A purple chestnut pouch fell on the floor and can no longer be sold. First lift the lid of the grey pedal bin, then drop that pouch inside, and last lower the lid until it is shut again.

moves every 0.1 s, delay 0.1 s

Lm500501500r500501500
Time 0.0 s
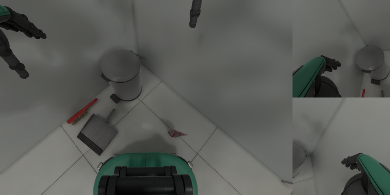C568 R528549331500600500498500600096t515488623i521606624m504606625r487607622l472604602e603533276 L434560303501600500501500400096t515512623i521394624m504394625r487393622l472396602e397574237

L497506505501502498500t500494501i500506501m500506500r500506500l500504502e496500490
L494515513502506496500t500489501i500511501m500512500r500512500l500509504e490498477
L490525521503510493500t500488501i500512501m500512500r500512500e490499469
L487532527505512491500t500487500i500512500m500512500r500512500e501507469
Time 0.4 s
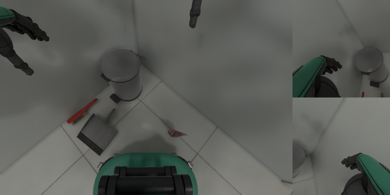C568 R528549331500600500498500600096t515488623i521606624m504606625r487607622l472604602e603533276 L433564307505600501495502400085t515504624i521404626m504403625r487402622l472402605e395574233

L486539529507512490500t500488500i500511500m500512500r500512500l501505503
L487542528508512490500t500488500i500511500m500512500r500512500l501510503
L488545526510511491500t500494500i500506500r500507500l501510503
L490546525512510492500t500490500i500504500m500501500r500504500l500509501
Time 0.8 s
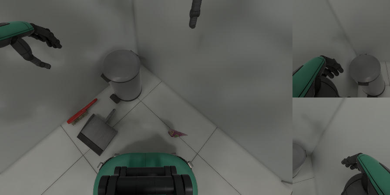C568 R528550331500600500498500600096t515488623i521606624m504606625r487607622l472604602e603533276 L428581319519598508478512403056t515489624i521417626m504418625r488417622l473411609e398579222

L492548522514508493500t500499500m500502500r500502500l500503500
L494549519516507493500t500497500i500504500m500504500r500504500l500504500
R500499499 L496549515517505494500t500492499i500506499l500503500
L498548512518504495500t501477495i500513498m500507498l500503500
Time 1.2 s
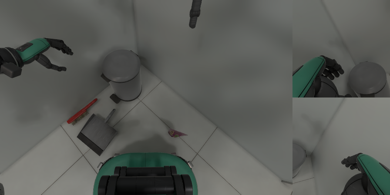C568 R528550331500600500498500600096t515488623i521606624m504606625r487607622l472604602e603533276 L425601328531592524470534411048t515485624i521421626m504421625r488421622l473418609e407585217

L501545508518502496500t500496500i500503500m500502500
L502542505518500496500t500508501i500496501m500499500
L502536503516499497500
L502529502514498498500i500497500
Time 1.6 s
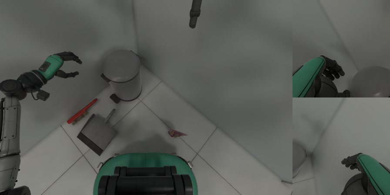C568 R528549331500600500498500600096t515488623i521606624m504606625r487607622l472604602e603533276 L426620332537581545470557423040t515479624i521425625m504424625r488423622l473420609e418591214

L502518501509499500500
L501507500504499500500
L501501500501500500500
L500500499
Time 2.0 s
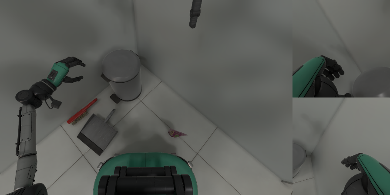C568 R528549331500600500498500600096t515488623i521606624m504606625r487607622l472604602e603533276 L427626333538575555472565429045t515483624i521423625m504423625r488423622l473420609e426594214

R500500500
R500505501e495516503 L500504499e501504500
R500514501499500500500e487542509 L500514499499500500500e503514500
R500522501e481560513 L500522499e502523500
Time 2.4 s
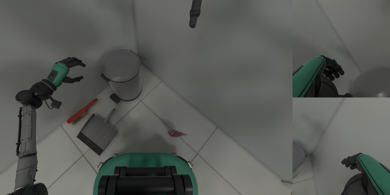C568 R528550331500600500498500600096t515488623i521606624m504606625r487607622l472604602e602534276 L427626332538575554472565429045t515483624i521423625m504423625r488423622l473420609e426593214

R500520501e478561514 L500519500e501525499
R500509499e477548512 L500507501e500518500
R500498497e480529507 L500497501
R500495497501500499500e489511502 L500495501501500500500
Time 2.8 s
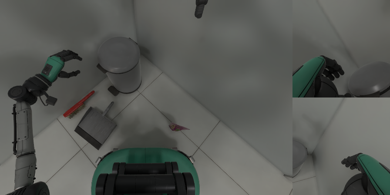C572 R528545326500600499498501600096t515488623i521606624m504606625r487607622l472604602e594546276 L427622327538576554472564429045t515483624i521423625m504423625r488423622l473420609e427591208

L500498500501500500500
R500501500
R500501501500500500500
R500500500 L501505500501500500500
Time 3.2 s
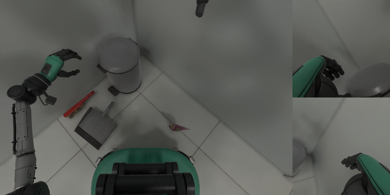C572 R528545326500600500498500600096t515488623i521606624m504606625r487607622l472604602e591550277 L427621328538575554472565429045t515483624i521423625m504423625r488423622l473420609e427592209

L504517500506499499500e509503502
L506531500510498499500e511504504
L508541502513498498500e511504510
R500499500 L510544505514497498500e512503521
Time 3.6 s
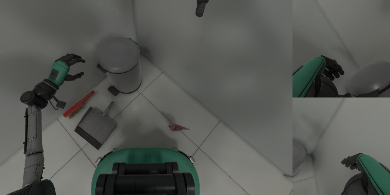C572 R528545326500600500498500600096t515488623i521606624m504606625r487607622l472604602e591550277 L428630328538569562474572436045t515483624i521423625m504423625r488423622l473420609e430593210

L512545508514496498500e516503533
L515540514512497499500
L519531523509497500500
L521520529506498500500
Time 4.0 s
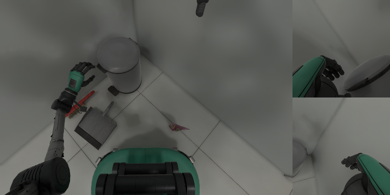C572 R528545326500600500498500600096t515488623i521606624m504606625r487607622l472604602e591550277 L435647333537554575479584450045t515483624i521423625m504423625r488423622l473420609e436594224

L519511527
L513502520
L507492510499500501500
L503480504499501502500
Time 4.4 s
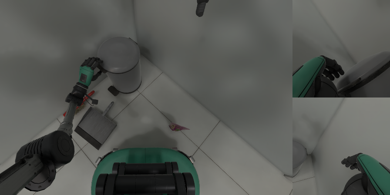C572 R528545326500600500498500600096t515488623i521606624m504606625r487607622l472604602e591550277 L442650343536551578479586453045t515483624i521423625m504423625r488423622l473420609e437590241

L504467502498502505500
L507456505497503507500e496508463
L511449509496503508500e478503467
L516445513495503508500t500497500e469497479
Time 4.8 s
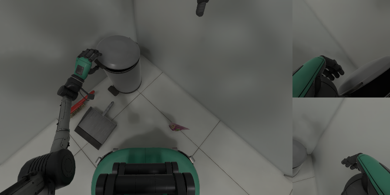C572 R528545326500600500498500600096t515488623i521606624m504606625r487607622l472604602e591549277 L444636346534557575471582451047t515485624i521423625m504423625r488423622l473420609e439593229

L520445517494504508500e465492494
L522448521494504508500t500496500e459487509
L524452525494503507500
L527455528493503506500
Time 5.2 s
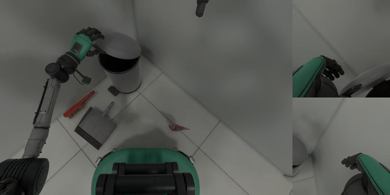C572 R528545326500600500498500600096t515488623i521606624m504606625r487607622l472604602e591550277 L452614354530567568459573446047t514485624i521423625m504423625r488423622l473420609e423591226

L529459531493504506500t501496500e475475544
L530464533493503506500t502496500e501483546
L533469536492503505500t502496500
L535473539492503505500
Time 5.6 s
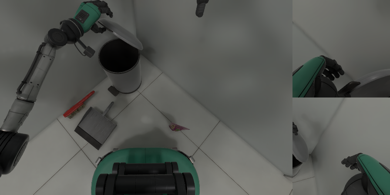C572 R528545326500600500498500600096t515488623i521606624m504606625r487607622l472604602e591550277 L464598367526576559449563441045t514483624i521423625m504423625r488423622l473420609e413581243

L536478540492503505500
L536482541492502505500
L536488540492502504500
L534493538493501503500t500499500
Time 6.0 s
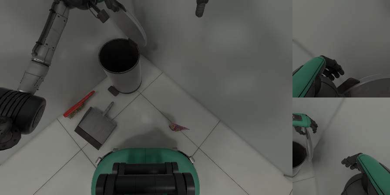C572 R528545326500600500498500600096t515488623i521606624m504606625r487607622l472604602e591550277 L479590384522585548442551437043t516482624i521423625m504423625r488423622l473420609e425572265

L526496529494501503500t500499500
L518499520496501502500t500501500
L509500510
Lt499502500
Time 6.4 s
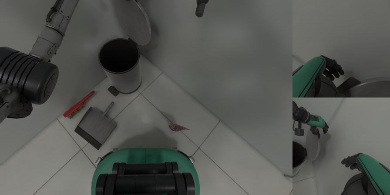C572 R528545326500600500498500600096t515488623i521606624m504606625r487607622l472604602e591550277 L489589395520589540439543434043t516482624i521423625m504423625r488423622l473420609e440558280

hold
hold
hold
R502513496501500501500t500505501i500495501m500494500r500495500l500496502e511504491
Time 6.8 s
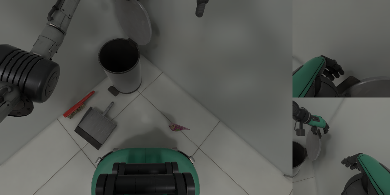C572 R528545326500600500498500600096t515488623i521606624m504606625r487607622l472604602e591550277 L490589395520589541439544434045t515483624i521423625m504423625r488423622l473420609e441557281

R504529493502499502500t500511501i500489501m500489500r500489500l500492504e520513481
R506542489503499502500t500511501i500488501m500488500r500488500e523521472
R506548487503499502500t500513500i500488500m500488500r500488500l500495502e524523467
R506551485502500502500t500512500i500489500m500488500r500488500l501494503e523519464
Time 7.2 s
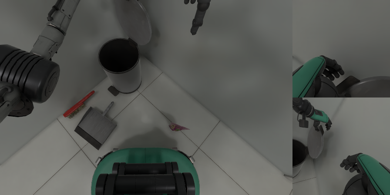C572 R530558323498600503497497600080t515499624i521593626m504595625r488595622l472597606e597554269 L490589395520589541439544434045t515483624i521423625m504423625r488423622l473420609e441557280

R506553484t500501500i500501500m500499500r500494500l501493503e521516464
R506552484501501500500t500511500i500495500m500497500r500494500l500490502e519512466
R507553483500502499500t500502500i500498500m500497500r500498500l500495501
R507552482500502499500t500503500m500495500r500497500l500496500
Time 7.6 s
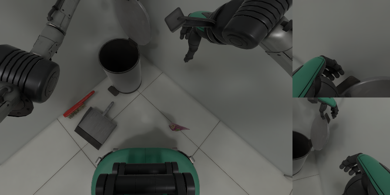C572 R532581316496600505498495600063t515510625i521586626m504588625r488585622l473586609e607561255 L490589395520589541439544434045t515483624i521423625m504423625r488423622l473420609e441557281

R506551481499503499500t500501500m500499500
R506551480499503499500t501515498i500493499m500497499
R507551480498503498500t500501500i500499500m500498500
R507551480498504497500t500505500i500496500m500496500e503505482
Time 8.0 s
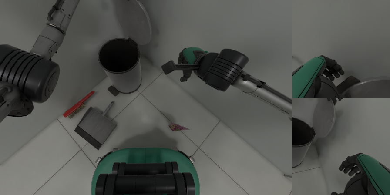C572 R535603308498600503502497600050t516518624i521581625m504584625r488583622l473585609e611565242 L490588395520589541439544434045t515483624i521423625m504423625r488423622l473420609e441557281

R506550479498504498500t499493500i500501500m500499500
R507550478498504498500
R508550478497504497500t500495500m500501500
R507549478497504497500
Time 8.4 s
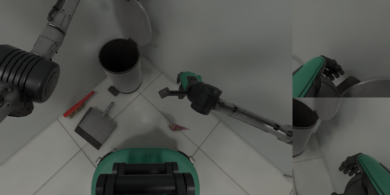C572 R538625299502600500508500600054t515512624i521582625m504582625r488583622l473585609e612568235 L490589395520589541439544434045t515483624i521423625m504423625r488423622l473420609e441557281

R507549477498504498500e495509487
R507549476498504498500e495509488
R508549477498504498500e493510488
R508549477498503499500e492510487
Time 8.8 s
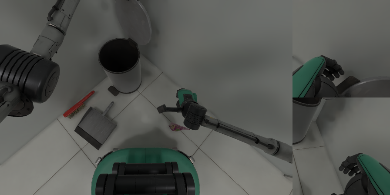C572 R541646289505600496514504599056t515511624i521582625m504582625r488583622l473585609e609572228 L490589395520589541439544434045t515483624i521423625m504423625r488423622l473420609e441557281

R508548477499503499500e492510488
R509548476e491510488
R508546477500502500500e490510489
R507540480e490508491
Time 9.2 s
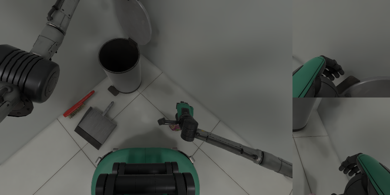C572 R545667279506600494517505598056t515511624i521582625m504582625r488583622l473585609e606576223 L490588395520589541439544434045t515483624i521423625m504423625r488423622l473420609e441557280

R506531485501501500500e491507493
R504517491
hold
R500500500
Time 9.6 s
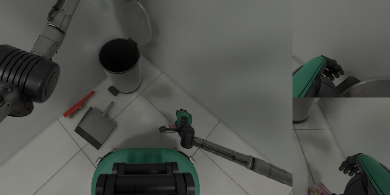C572 R547678274506600494519504598056t515511624i521582625m504582625r488583622l473585609e602579220 L490589395520589541439544434045t515483624i521423625m504423625r488423622l473420609e441557281

hold
R501501499t500503500i500497500m500497500r500497500l500497500
R507510495501502501500t500509500i500492500m500492500r500492500l500492500
R514521491502504502500t500504500i500495500m500495500r500494500l500495500
R516532489503504503500t500510499i500496500m500498500r500494500l500495500
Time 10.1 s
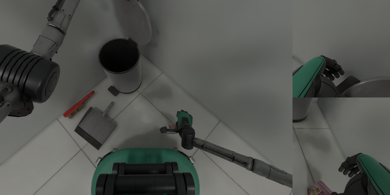C572 R549682272505600495520504598046t515516624i521577625m504577625r488578622l473579609e602580220 L490589395520589541439544434045t515483624i521423625m504423625r488423622l473420609e441557281

R515540491503503502500t500501500m500498500r500498500l500499500
R511545492502502501500t500503500i500495500m500495500r500495500l500495500e477516500
R506544496502502501500t500502500e471518505
R502537498t500501500i500499500m500499500
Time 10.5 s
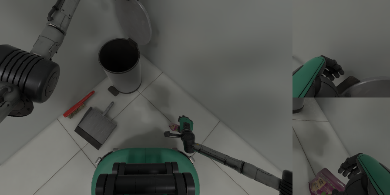C572 R554699269502600498524501597038t515520624i521573625m504573625r488573622l473575609e596584217 L490589395520589541439544434045t515483624i521423625m504423625r488423622l473420609e441557281

R501528498t501515497i500493499m500497499
R501515500t500501500i500499500m500498500
R500505500t500505500i500497500m500498500
Rt499495502i500502501
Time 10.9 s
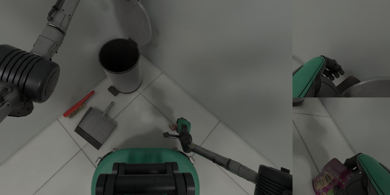C572 R554709269501600499525501597027t516527623i521569625m504570625r488571622l473573609e586589219 L490589395520589541439544434045t515483624i521423625m504423625r488423622l473420609e441557281

hold
hold
hold
Rt502517499i501493500m499493501r499493501l499491500
Rt503521497i501486496m500488496r499486496l500487499
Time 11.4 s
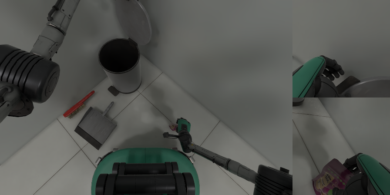C572 R554709269501600499525501597031t515524625i521570626m504570625r488571622l473573609e585589219 L490589395520589541439544434045t515483624i521423625m504423625r488423622l473420609e441557281

Rt503522496i500486496m500487495r500486496l501487498
Ri499486495m501487494r501487495l502488497
Ri499489497m501489496r502489495l503489496
Ri499489497m501490496r502489495l504489496
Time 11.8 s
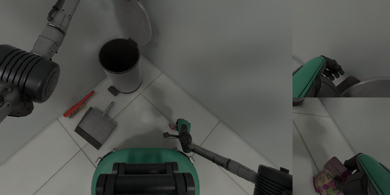C572 R554710269501600499525501597000t517541624i522557623m504556621r487554617l473556607e585589219 L490589395520589541439544434045t515483624i521423625m504423625r488423622l473420609e441557281

Rt501508497i499489495m500490495r501492496l503493497
Ri499488495m500492496l502496498
Ri499488495
hold
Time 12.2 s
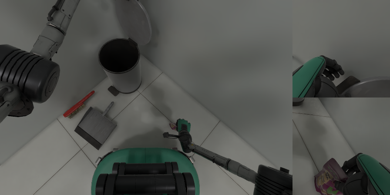C572 R554710269501600499525501597000t516538624i522552622m504549619r489544613l477547603e585589219 L490589395520589541439544434045t515483624i521423625m504423625r488423622l473420609e441557281

hold
hold
hold
hold
